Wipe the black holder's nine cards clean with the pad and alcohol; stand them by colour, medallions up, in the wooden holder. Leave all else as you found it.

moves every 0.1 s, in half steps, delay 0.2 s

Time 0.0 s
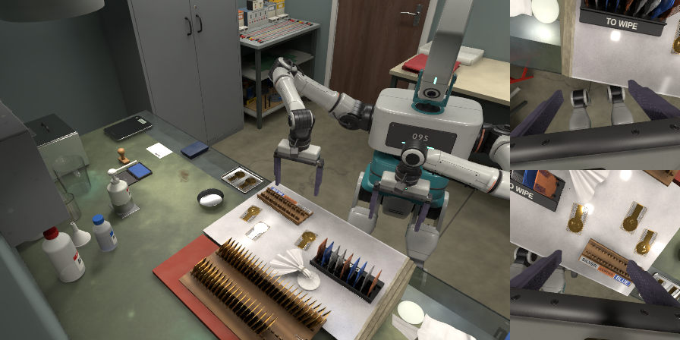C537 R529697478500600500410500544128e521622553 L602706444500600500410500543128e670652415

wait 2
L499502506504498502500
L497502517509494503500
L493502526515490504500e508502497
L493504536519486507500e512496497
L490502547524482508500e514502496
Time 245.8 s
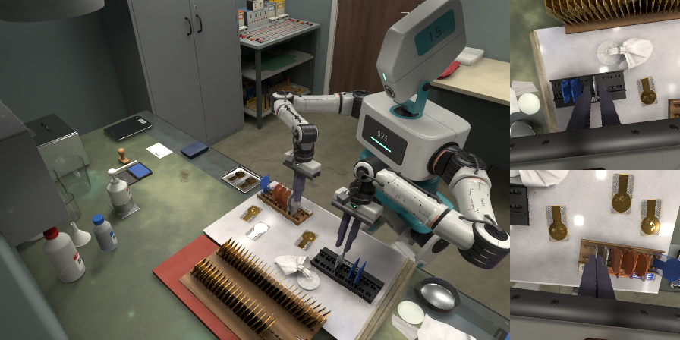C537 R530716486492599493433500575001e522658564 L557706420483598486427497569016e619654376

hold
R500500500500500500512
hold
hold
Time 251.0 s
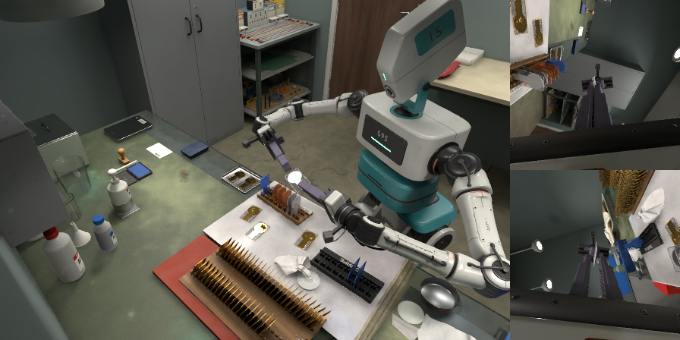C537 R520676482530504405539591516016e543688606 L529676460445509583461409484001e634683376

R505500489
R511500476
R516500463
R520500453
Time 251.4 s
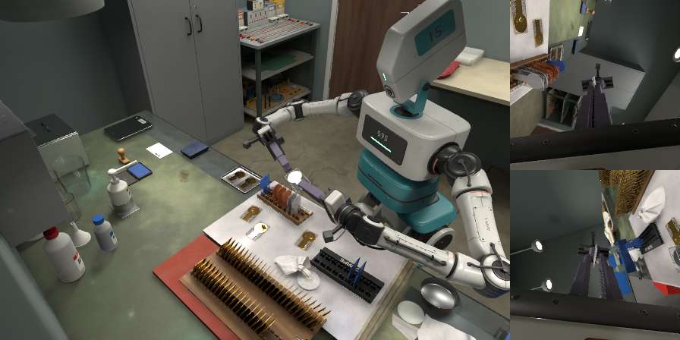C537 R520676480530504405539591516016e542688605 L529676460445509583461409484001e634683376

R518500459
R512500471
R506500487
hold
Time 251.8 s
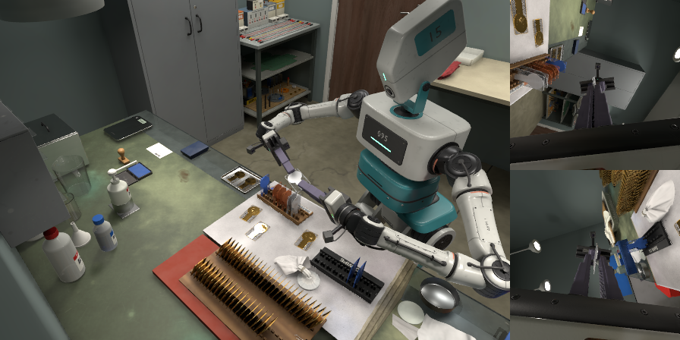C537 R524676471530504405539591516016e540690600 L529676460445509583461409484001e634683376

hold
R500500500500500500484
hold
hold
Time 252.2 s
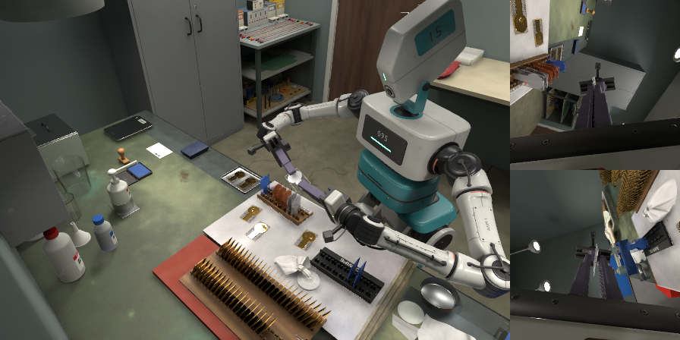C537 R525676470530504405539591516016e539690599 L529676460445509583461409484001e634683376

hold
hold
hold
hold
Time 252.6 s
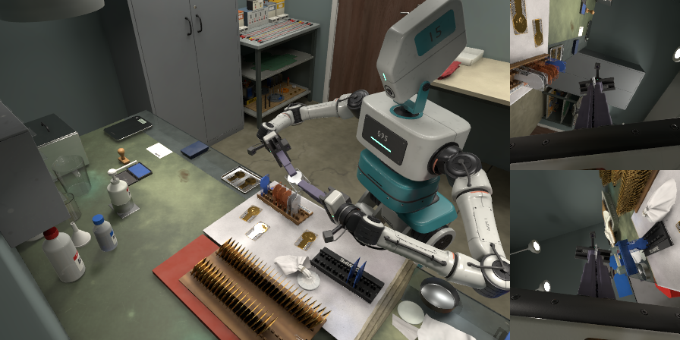C537 R525676470530504405539591516001e539690599 L529676460445509583461409484001e634683376

hold
L500500500500500500515
hold
hold
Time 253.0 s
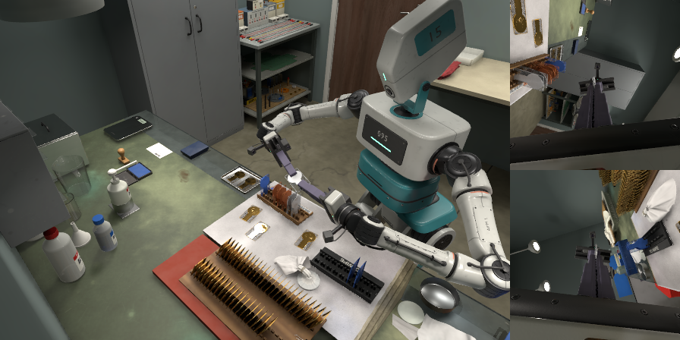C537 R525676470530504405539590516001e539690599 L529676460445508583461409484001e634683376

hold
hold
L500500500
L505500489
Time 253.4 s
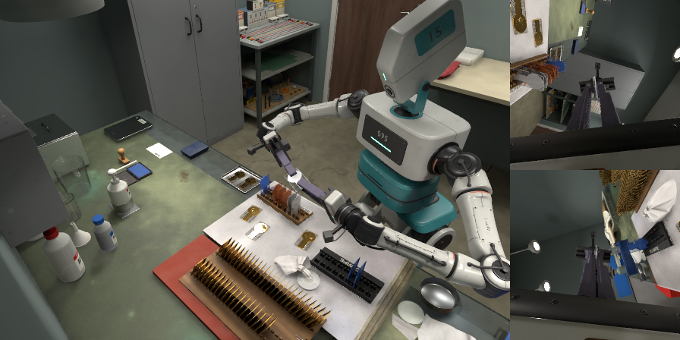C537 R525676470530504405539591516001e539690599 L529676460445508583461409484016e634683376

L514500467
L522504447493500497500
L527510436484500494500
R503502501505498504500 L527518446471500488500
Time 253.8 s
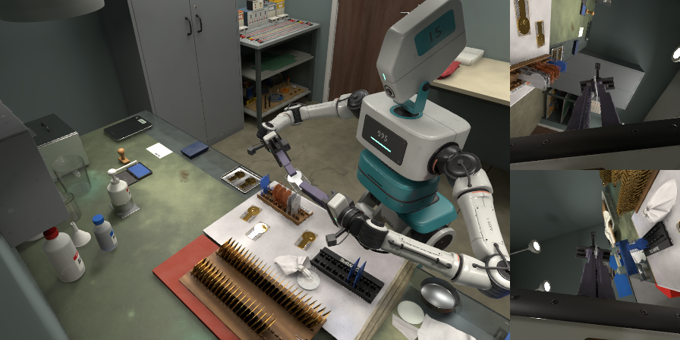C537 R525676470530504405539591516001e539690599 L531676455445509583461409484016e637683375

R507508503513494513500 L523530466455502482500
R511514505524488525500 L521538477444502477500
R517522508535480534500 L519540478440500475500e468446495
R518524509541478540500 L518538476438500476500e460448498
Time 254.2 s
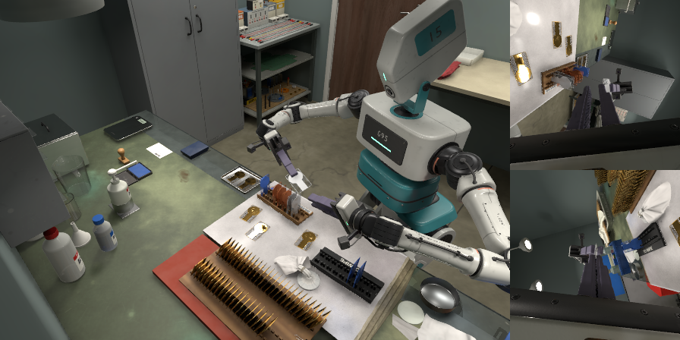C537 R526677471532513406532592524001e538688599 L536681445448537577451413509016e642674373

R515524512542478542500 L518536473438500476500
R514524514543478543500 L517532475445500479500
R512524514543478543500 L513524480458500484500
R510520515542478542500 L508514487475500491500
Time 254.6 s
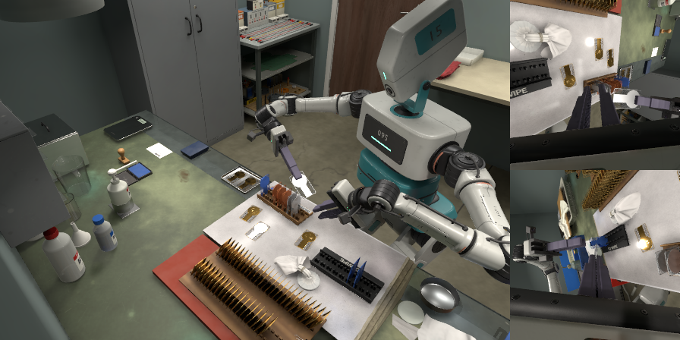C537 R530682473537550422498584554001e530675593 L541689440459575551437436544016e634663372

R510520515542478542500
R510520515542478542500e484430439 L502500499497500499500
R510518515542478542500e489434436
R507514517542478542500e494440430
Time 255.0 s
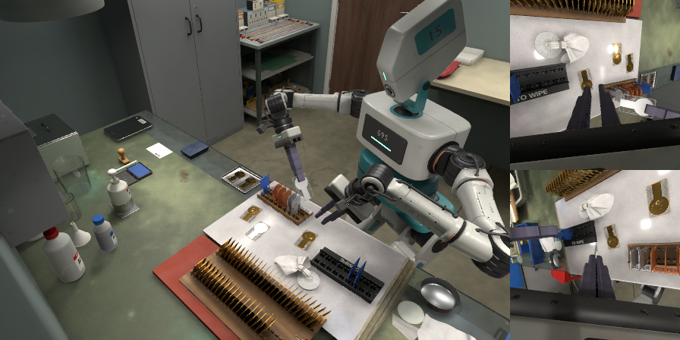C537 R532687476526582450464557574001e524662580 L542692437463585538434448553016e627659374

R507512517542478542500
R506510516537480538500
R503508512529484529500
R500504507518490517500
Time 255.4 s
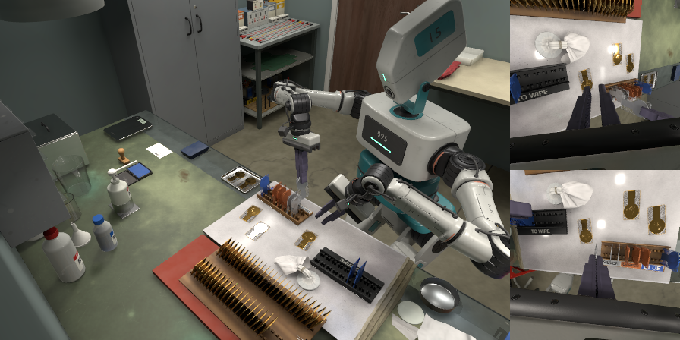C537 R533690480503598482439516577001e523648565 L542692437463585538434448553016e627660374

R501502502507496507500
hold
hold
hold
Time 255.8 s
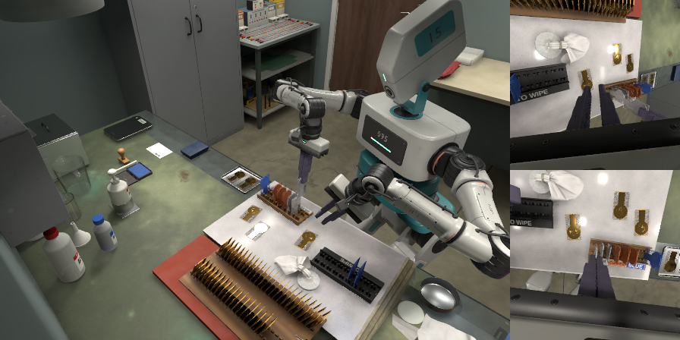C537 R533691481492599493433500574001e524643557 L542692437463585538434448553016e627660374

R500520500 L515510483489500495500e506490498
R501542502 L532522465479500490500e511482498
R501566502 L549534448467500486500
R502580499 L564542434457500483500
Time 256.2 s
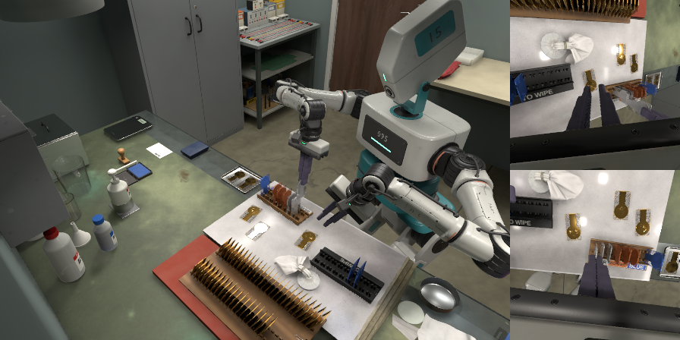C537 R534694481492599493433500574001e524643557 L544693435465588533432452556016e627659374

R502574499 L568544426452500482500
R500556500 L567540427453500480500
R500542500 L555532442463500484500
R500534500 L540522459473500489500
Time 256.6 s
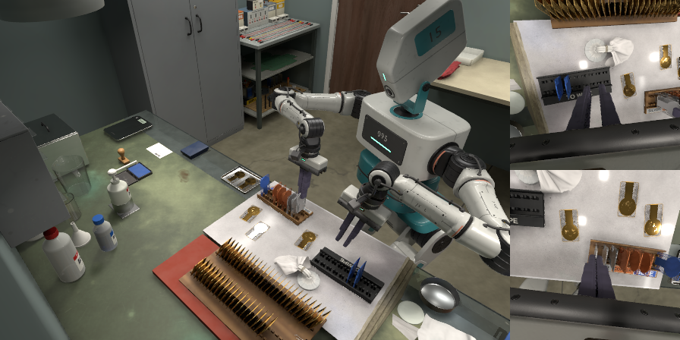C537 R534710481492599493433500574001e522652558 L558702420477597503428481567016e630656373

R500524500 L521512477484500494500
R502516499
R499508498 L500500500
hold
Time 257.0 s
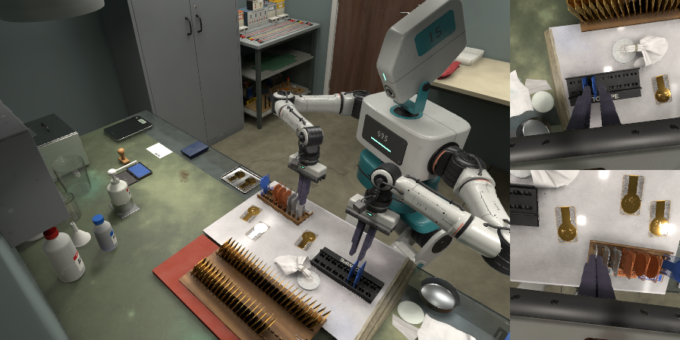C537 R534716481492599493433500574001e522656559 L565706412484598486427497569016e632656373

hold
hold
hold
R500500500498500501512
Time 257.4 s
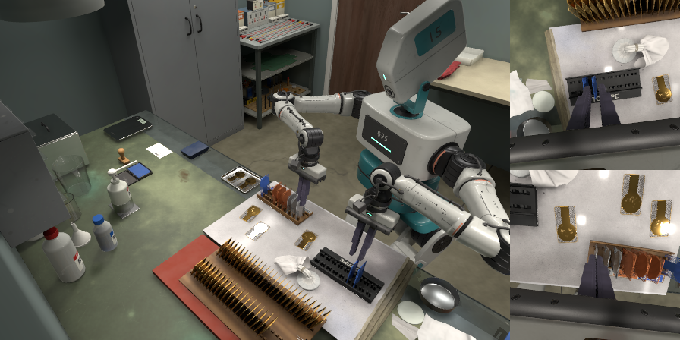C537 R534717481493600493433500574001e522656559 L565706412484598486427498569016e631656373

hold
hold
hold
hold
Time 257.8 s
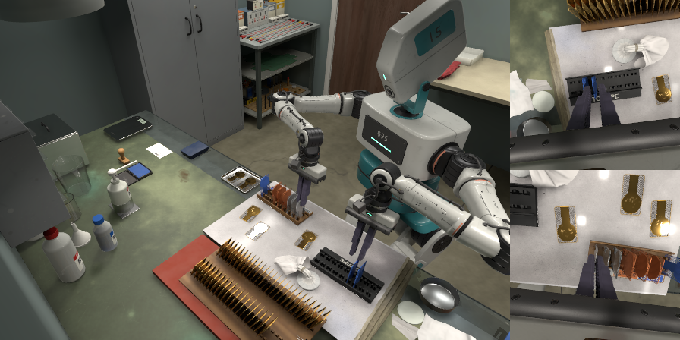C537 R534717481492599493433500574013e522656559 L565706412484598487427497569016e631656373

R500500500
R500488500 L502506499
R500470500 L503516498
R500446500e503466498 L503528498
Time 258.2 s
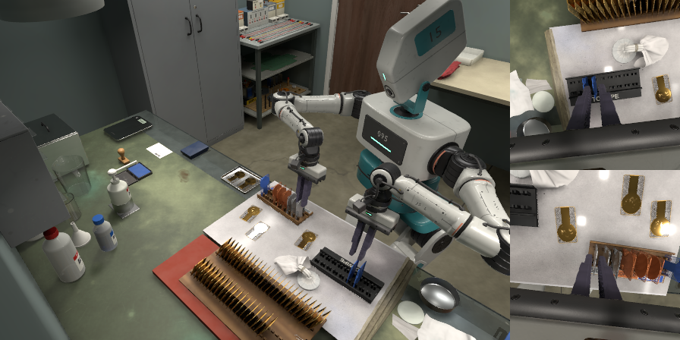C537 R534717481492599493433500574013e522656559 L565706412484598487427497569016e631656373

R500424500e505454497 L500540500
R500420500 L497542502
R500436500 L498536504
R500460500 L498522504
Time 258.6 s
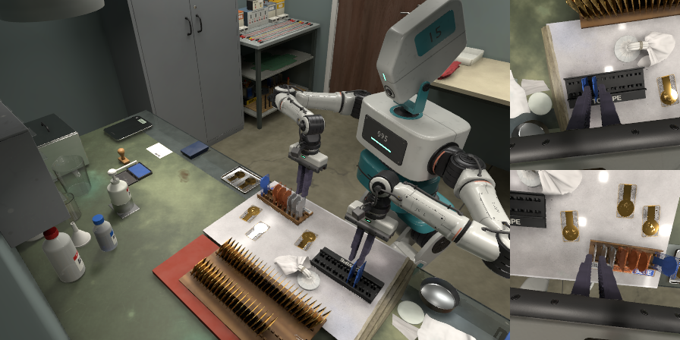C537 R534703481492599492433500574013e523650559 L565713412484598486427498569016e632658373

hold
hold
L498500501500500500484
hold
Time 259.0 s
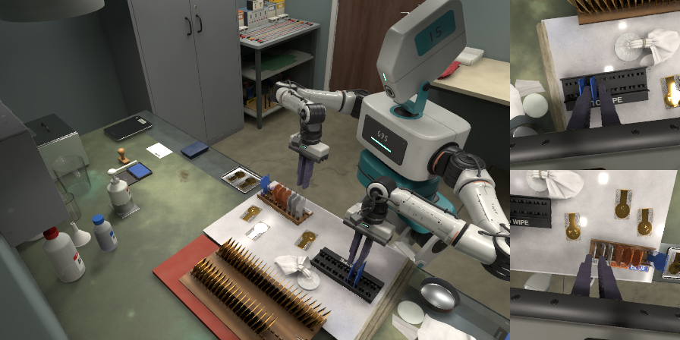C537 R534696481492599493433500574013e523645558 L565717413484598486427498569016e632660373

R500500500
hold
hold
L500500500
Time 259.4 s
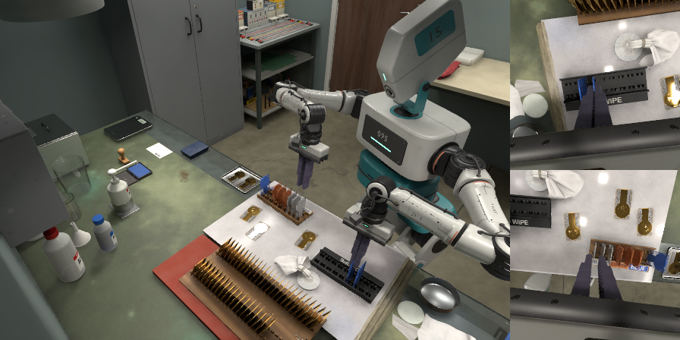C537 R534696481492599493433500574013e523645558 L565717413484598486427498569001e632660373

hold
hold
L500486500
R500500500499500498500 L500468500
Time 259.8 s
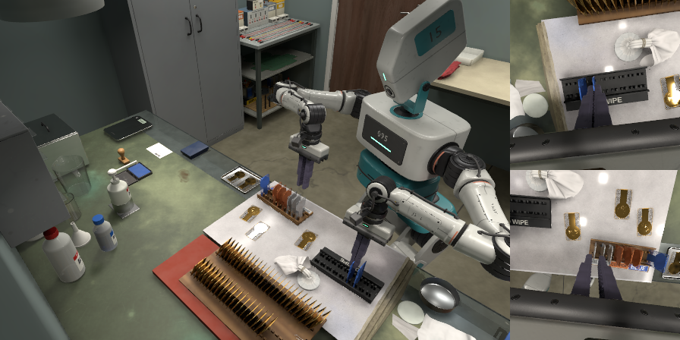C537 R534696481492599493433500574013e523645558 L565717413484598486427498569001e632660373

R497496499492504491500 L503442501
R494492499482510481500 L504420502499500498500e491460504
R493488500470516469500 L503406508501500497500e483456507
R490482499460520462500 L497408517507500500500
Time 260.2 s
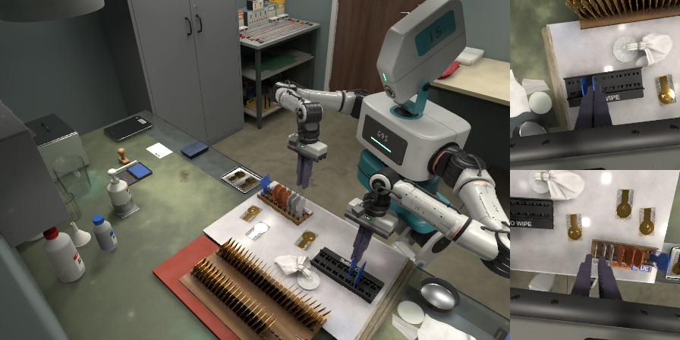C537 R533696481497599489435507576013e523646559 L565708413484598486427498569001e631658373

R487478499458522458500 L479434533523500509500
R486478497458522458500 L464462550539500515500
R485476496458522458500 L454480561551498519500
R484474498457522457500e526550572 L447484569559498523500
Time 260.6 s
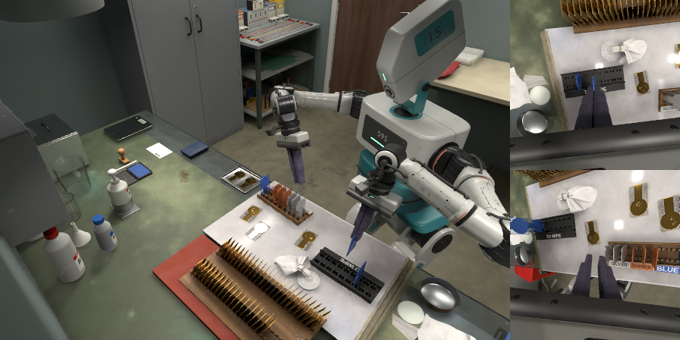C537 R531692481520589459455545577013e523656576 L562691419480598498428487568001e629651374

R484472498457522457500e531550568 L444482568560500525500
R483472499458522458503e534548562 L446480567560500525500
R479472502458522458500 L446480567560500525500
R478468503458522458500 L448478566560498525500
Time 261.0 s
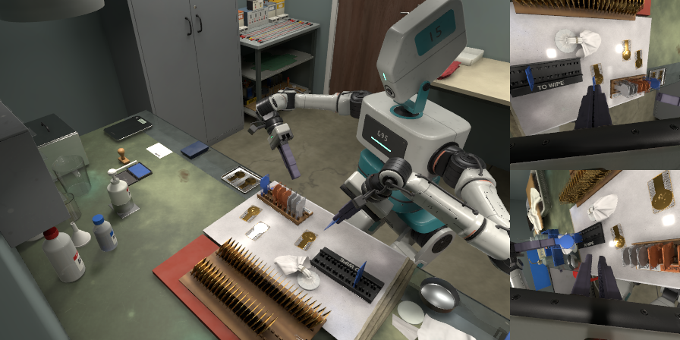C537 R528686480536561429487578561013e529668592 L551687433464585539433448553001e635657372

R478468503458522458500 L447476564560498525500
R478470503461522459500 L448474563560500525500
R481476503468518466500 L449474560560500525500
R483484504475512476500e524542511 L451474556559498523500
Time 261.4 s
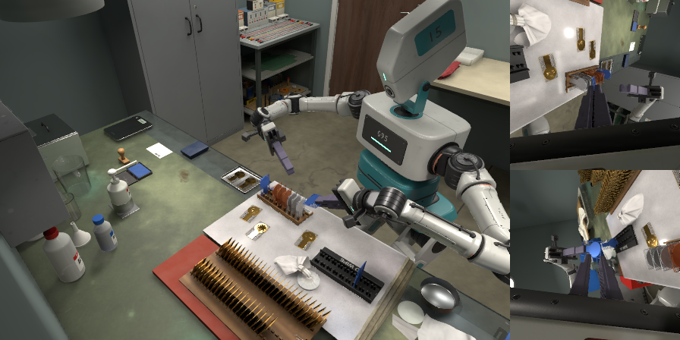C537 R523679481535523409523592533016e537679603 L539682448451552570445419522001e639666372

R491492501487506487500e516532502 L462478544547498520500e480560513
L472484530533498514500
R502498499500500500500 L487490516517500508500
L496498505506500501500
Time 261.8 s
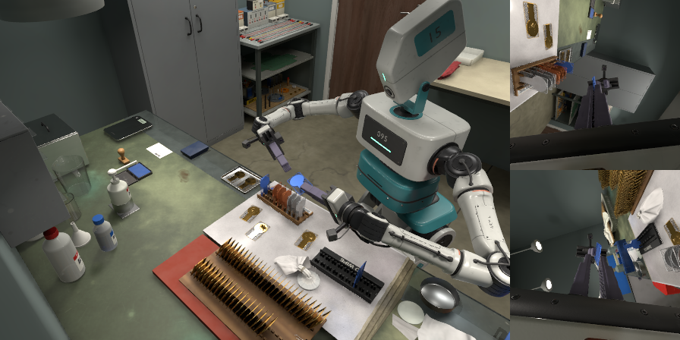C537 R520676482530504405539591516016e542687606 L530676459445514583459409488001e636679374

hold
hold
R505500489
R511500476e496514486
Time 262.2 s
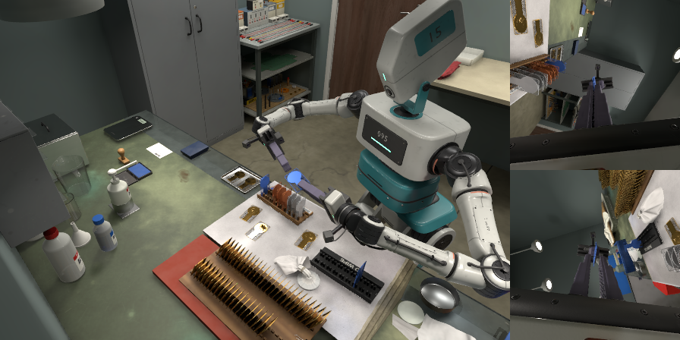C537 R520676482530504405539591516016e542687606 L529676460445509583461410483001e634683376

R518500462e491524472
R521500455e488518472
R517498460e487508477
R513498472e490500485
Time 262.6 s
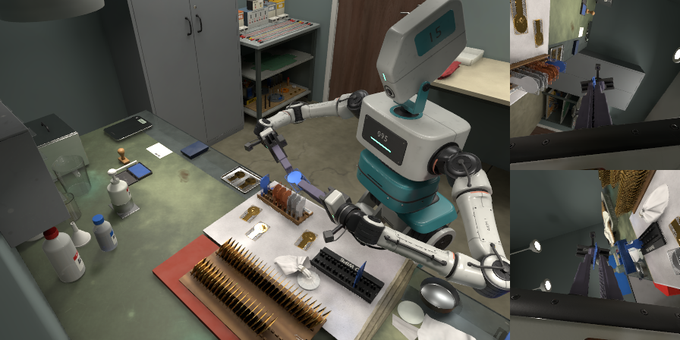C537 R523676475530504405539590516016e541690603 L529676460445509583461410484001e634683376

R507500486
hold
hold
R498500501500500500484
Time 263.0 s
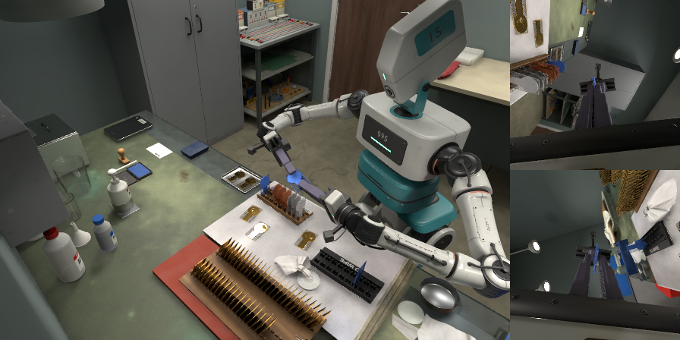C537 R525676470530504405539591516016e539691599 L529676460445509583461410484001e634683376

hold
R500500500
hold
hold
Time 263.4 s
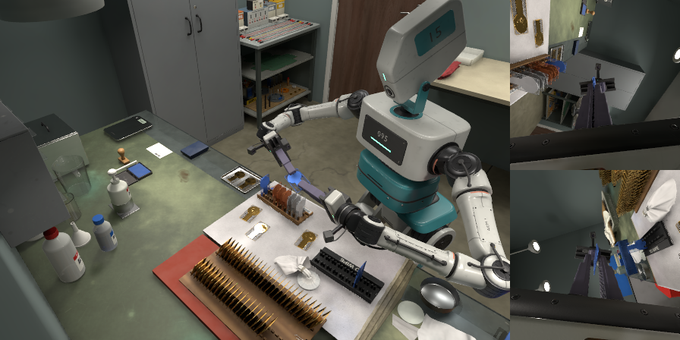C537 R525676470530504405539590516012e539691599 L529676460445509583461410484001e634683376

hold
hold
hold
L501502502500500500515
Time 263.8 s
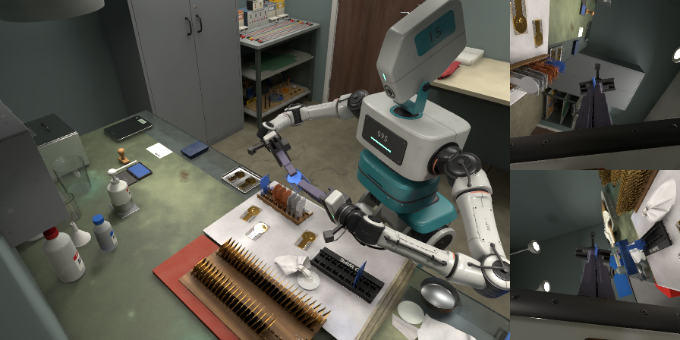C537 R525676470530505405539590517001e539691599 L529676460445509583461409483001e635683376

hold
L500500500
L500500500
hold
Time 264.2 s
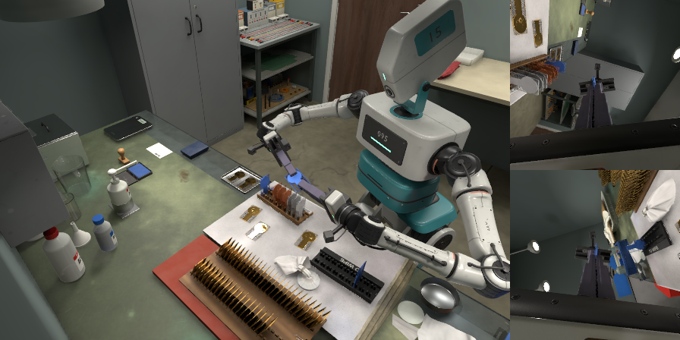C537 R525676470530505405539590517001e539691599 L529676460445508583461409483001e635683376

hold
L504500488
L514500467
L523502448494500499500
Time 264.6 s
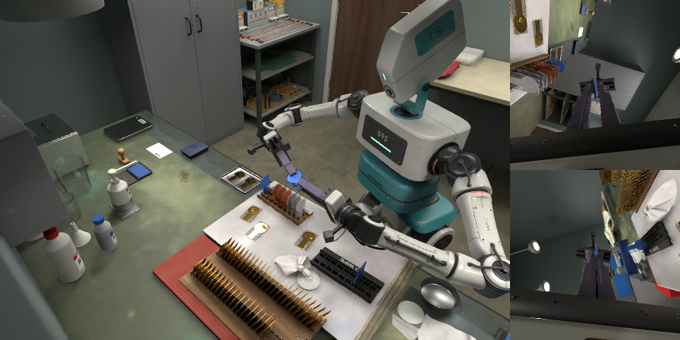C537 R525676470530505405539591517001e539691599 L529676460445509583461409483016e635683376

L528510438485500496500
R499504506503498505500 L527520446471502488500
R496508515512494514500 L523530466453502480500
R492514527524488525500 L518538476444500477500
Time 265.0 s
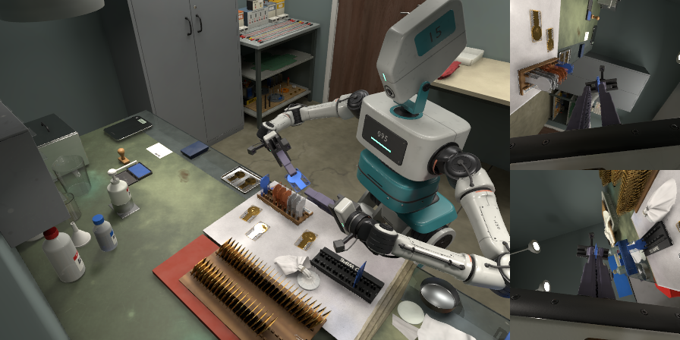C537 R525676470530505405539591517001e539691599 L534678448445517582458410491016e642680374

R488522539535482534500 L518540476440500475500
R483524547541478540500 L519538475440500475500
R478526550544478541500 L518536473438500476500e445454503
R479524552545478542500 L517532475445500479500e444454506
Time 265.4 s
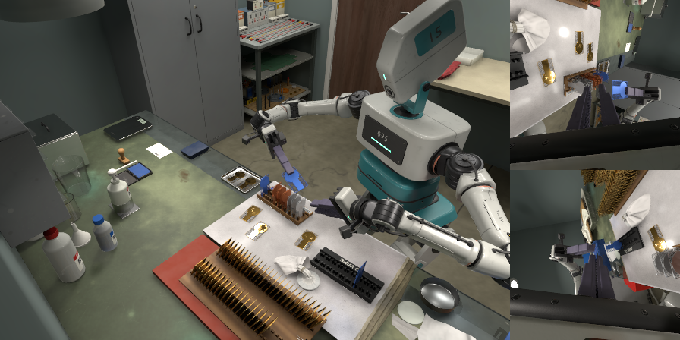C537 R523680477536531412516591538001e536683598 L539686442452558566443422527016e639669372

R479522552543478543500 L513522480458500484500e455468508
R478522553542478542500 L508514487475500491500
R476522554542478542500 L504506495489500495500
R476520554543478543500
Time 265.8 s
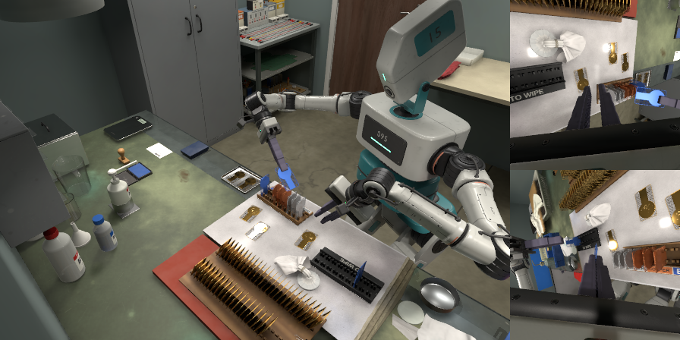C537 R518684489533568435480573566001e530671593 L542691437462583540434445552016e629661373

R473518554543476543500
R472516555542476542500
R472514555542478542500e495456482
R474510548539482537500e499448488
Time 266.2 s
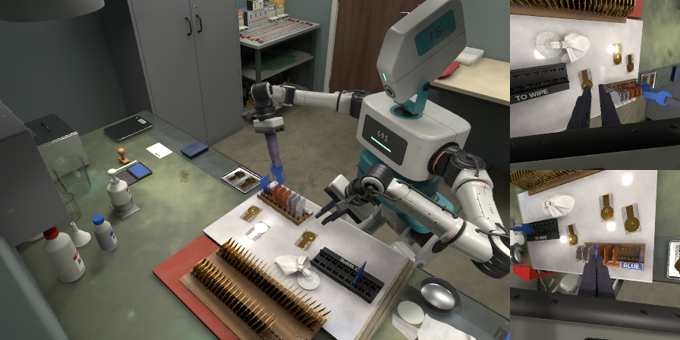C537 R512689501515593466449537577001e527661587 L542692437464585538433448553016e627660374

R481506537529486529500e503456498
R487504523518490517500e504472502
R495502511507496507500
hold
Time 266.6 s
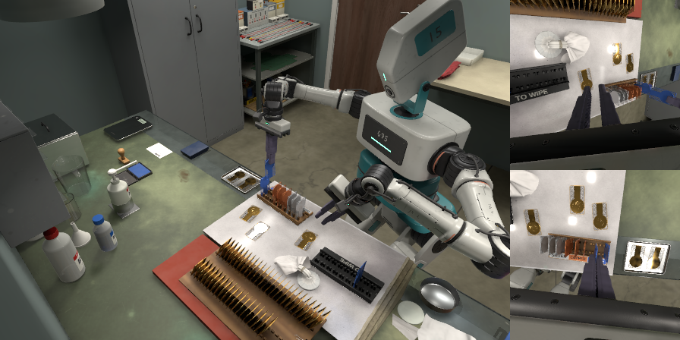C537 R507691510494599491434503575001e526651585 L542692437464585538433447553016e627660374

hold
R500500500
R500512500 L507504493494500499500
R500530500 L520510480488500496500
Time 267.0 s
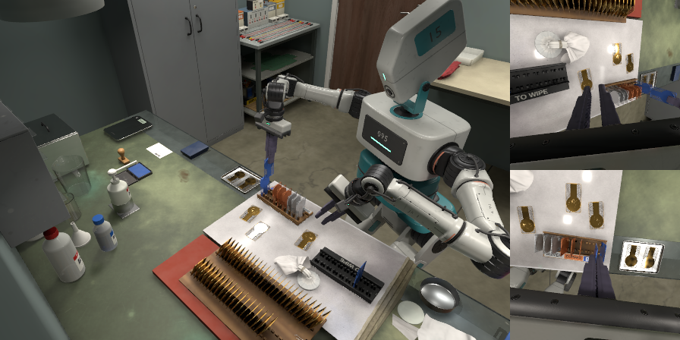C537 R507691511492599493433500574001e527650585 L542692437464585538433447553016e627660374

R501554502 L536520464480500492500
R501576502 L551528447471500488500
R502580499 L559532437465500487500
R502564499 L561534436464500485500
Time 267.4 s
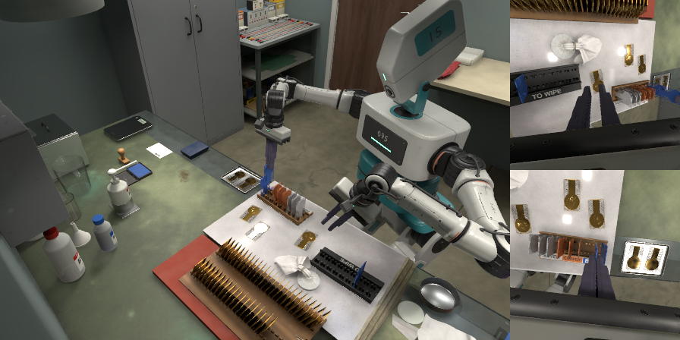C537 R507700511492599493433500574001e527653586 L548695431467590528431457558016e629659373

R500548500 L562534435465500483500
R500538500 L562530435463500484500
R500528500 L555526442468500488500
R500520500 L542520458476500489500
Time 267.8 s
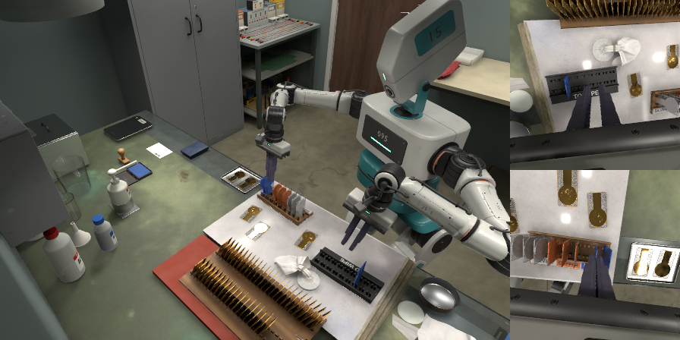C537 R507713511492599493433500575001e527660588 L561702417478597502428482567016e634658372

R500512500 L526512473486500493500
R499508498 L509506489
R499500498 L503502498
L500500500499500498500
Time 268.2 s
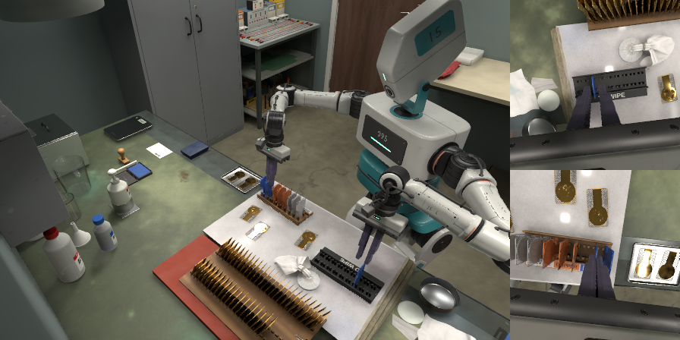C537 R507717512493599493433500574001e527662589 L569706409483598487427497568016e637658372

Le497494499
hold
hold
R499500498500500500512
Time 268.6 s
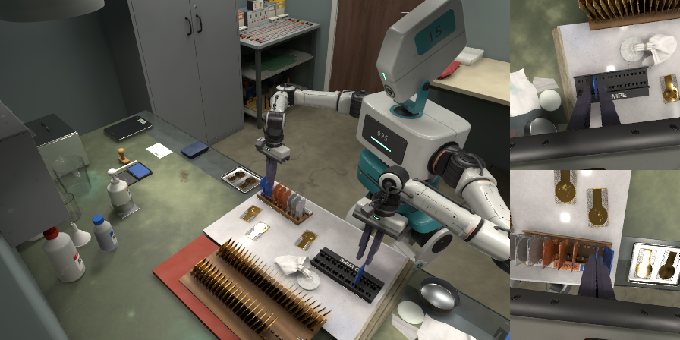C537 R507717512493600493433500574001e527662589 L569706409484598486427498568016e637657372

hold
hold
hold
R501490502 L500506500
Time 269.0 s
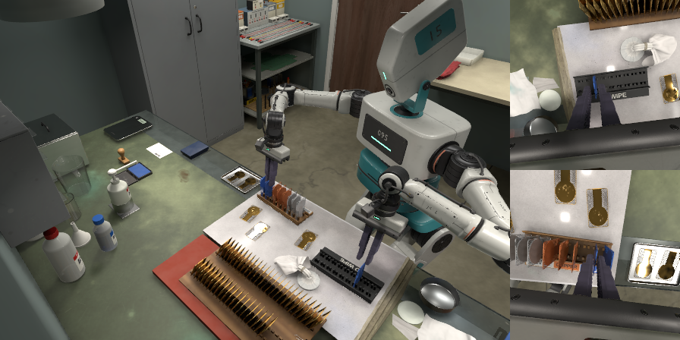C537 R507717511493600493433500574013e527661588 L569706409484598487427498568016e637657372

R500470500 L500516500
R500444500 L500528500499502498500
R500422500 L500540500
R500420500e499460491 L498544501
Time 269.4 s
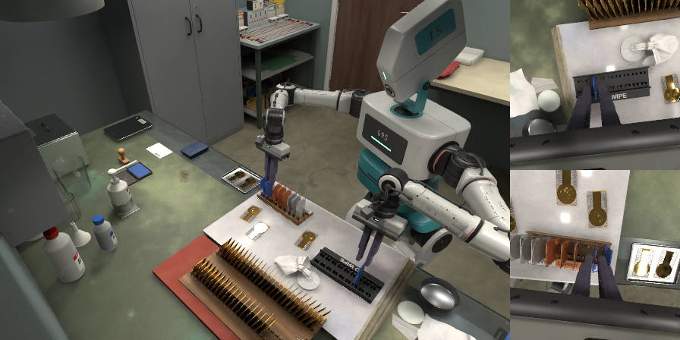C537 R507713511493599493433500575013e527660588 L569709409484598486427498569016e637658372

R500436500 L498534501
R501462502 L498520501e502502499
R500484500 L498508501
hold
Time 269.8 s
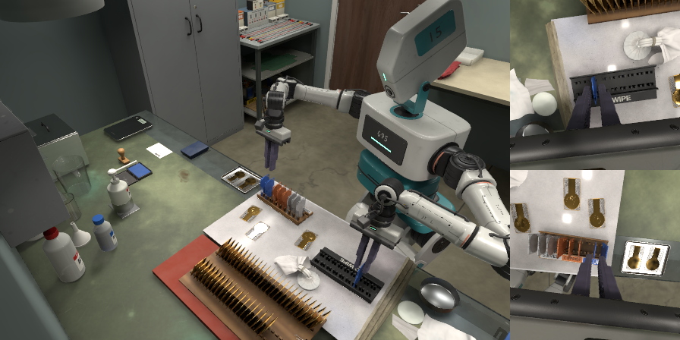C537 R507697511492599493433500574013e527653586 L569717409485598486428499569016e638661372

hold
L500500500500500500484
hold
hold
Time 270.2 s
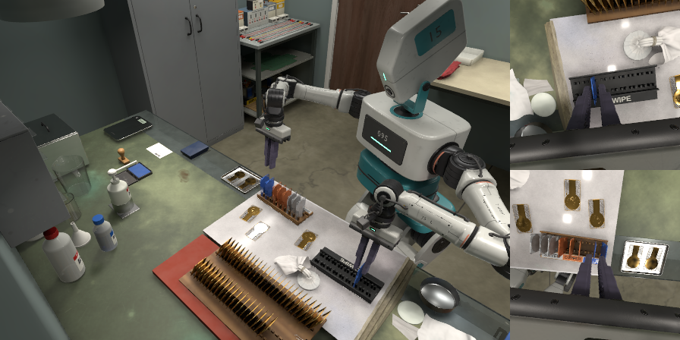C537 R507696511493599493433500574013e527652586 L569717409485598486428499569016e638661372

hold
hold
hold
hold
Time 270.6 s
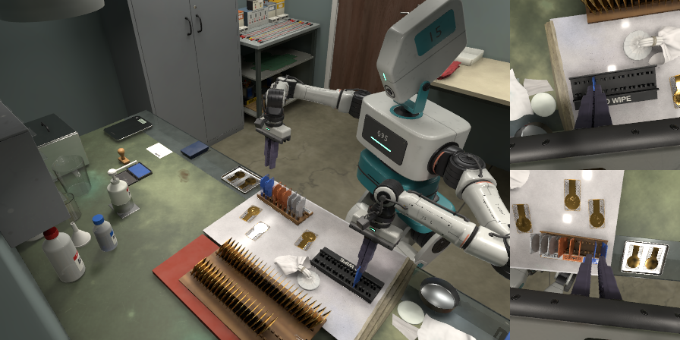C537 R507696511493599493433500574013e527652586 L569717409485598486428499569001e638661372

hold
hold
L500486500
R502500499497500499500 L501468502
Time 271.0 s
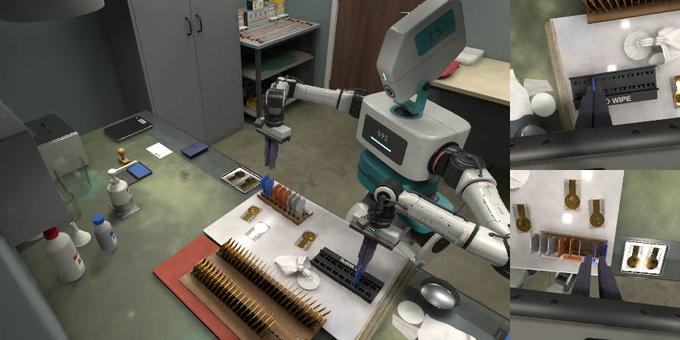C537 R507696511493599493433500574013e527652586 L569717409485598486428499569001e638661372

R504496492490504492500 L502442503
R511492483482510481500 L502420503
R514486471470516469500 L503408508
R521482462460520462500 L498410516506500501500
